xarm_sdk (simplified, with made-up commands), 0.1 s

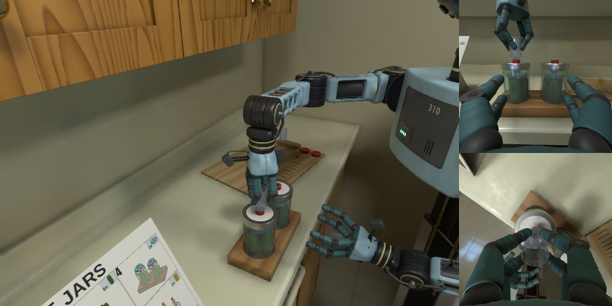R 511 63 203, 0 0 -100, 17 -99 0, 10, tips 19 -12 129, 19 13 129, -19 12 129, -19 -12 129. L 359 77 115, 86 -48 17, -49 -87 0, 96, tips 19 57 131, 19 -56 131, -19 -56 131, -19 56 131. Base. Camera 576 637 622, 1 -89 -46, -100 0 -3
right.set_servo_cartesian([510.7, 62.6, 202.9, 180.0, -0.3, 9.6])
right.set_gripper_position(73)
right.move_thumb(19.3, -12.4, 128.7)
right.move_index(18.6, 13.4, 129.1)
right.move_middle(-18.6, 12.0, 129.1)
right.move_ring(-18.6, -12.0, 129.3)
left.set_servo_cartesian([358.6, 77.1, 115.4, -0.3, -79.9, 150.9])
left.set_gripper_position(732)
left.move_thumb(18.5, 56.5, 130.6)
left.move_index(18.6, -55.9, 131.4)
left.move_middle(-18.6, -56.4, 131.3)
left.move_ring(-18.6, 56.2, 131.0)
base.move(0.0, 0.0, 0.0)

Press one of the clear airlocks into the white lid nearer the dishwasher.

right.set_servo_cartesian([511.6, 63.3, 192.4, 179.9, -0.1, 9.6])
right.set_gripper_position(0)
right.move_thumb(17.4, 2.4, 121.9)
right.move_index(21.6, -13.5, 114.1)
right.move_middle(-15.6, -11.0, 117.1)
right.move_ring(-15.6, 13.0, 115.3)
left.set_servo_cartesian([359.3, 77.4, 115.1, -0.3, -80.0, 151.0])
left.move_thumb(18.5, 57.3, 130.5)
left.move_middle(-18.6, -56.9, 131.1)
left.move_ring(-18.6, 56.5, 130.8)
base.move(-0.1, 0.1, 0.0)
